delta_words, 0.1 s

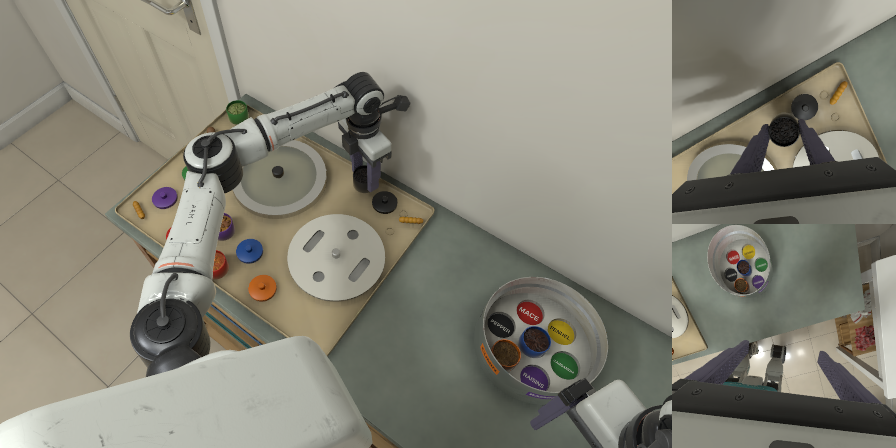R 261 653 63, 0 100 0, 46 0 -89, 128. L 39 935 708, 3 100 2, 53 0 -85, 53. Base. Camera 1808, -2 85 53, 100 3 0

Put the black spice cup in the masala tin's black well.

R right 0 L right 20 up 14 near 26 cw 7 close 10 B500500500
